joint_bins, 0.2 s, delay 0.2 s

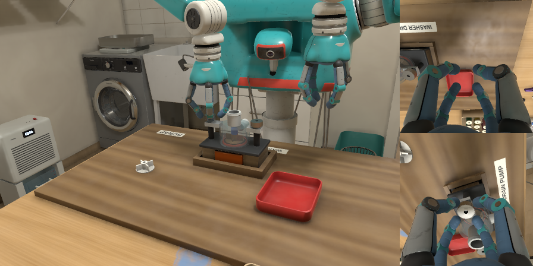R joints 113 31 -106 90 -63 64 135, 455 -45 132, 1 0 -100, -43 90 -1, 32, tips 0 -23 123, 22 0 123, 0 22 123, -22 0 123. L joints 86 58 -68 107 -81 93 -160, 436 200 181, -1 0 -100, -67 74 1, 31, tips 0 22 123, 22 0 123, 0 -22 123, -22 0 123. Torso joints 422. Base. Camera 1098 285 383, -80 -45 -38, -47 88 -7

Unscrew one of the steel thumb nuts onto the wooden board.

128 128 128 129 128 127 130 64 128 128 128 128 128 128 128 128 128 128 128 128 128 128 128 128 128 128 128 64 128 128 128 128 128 128 128 128 128 128 128 128 128 128 128 128
